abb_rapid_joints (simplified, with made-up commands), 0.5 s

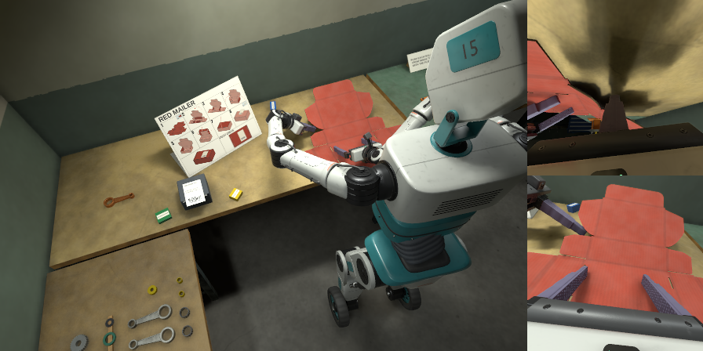R joints 87 -5 -130 103 -157 82 -50, 492 45 819, 83 8 -56, 10 -99 0, 128. L joints 70 36 -88 45 -40 60 -82, 631 181 829, 20 -75 -63, 94 34 -11, 0. Torso joints 355. Base. Camera -380 553 1895, 60 -6 -80, -20 -98 -7
T_ROB_R: MoveAbsJ [86.6,-4.7,-129.8,102.9,-157.4,82.3,-49.7], v10, fine, tool0;
T_ROB_R: g_MoveTo 128.0;
T_ROB_L: MoveAbsJ [69.6,35.5,-87.7,45.0,-40.1,59.6,-81.7], v10, fine, tool0;
T_ROB_L: g_MoveTo 0.0;
Set_torso [355.2];
Set_base [0.0,0.0,0.0];

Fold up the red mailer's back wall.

T_ROB_R: MoveAbsJ [84.8,-5.0,-131.0,100.7,-157.9,80.4,-49.4], v30, fine, tool0;
T_ROB_L: MoveAbsJ [69.6,34.9,-87.6,43.7,-40.0,60.2,-82.0], v20, fine, tool0;
Set_torso [354.0];
Set_base [0.1,0.0,0.0];
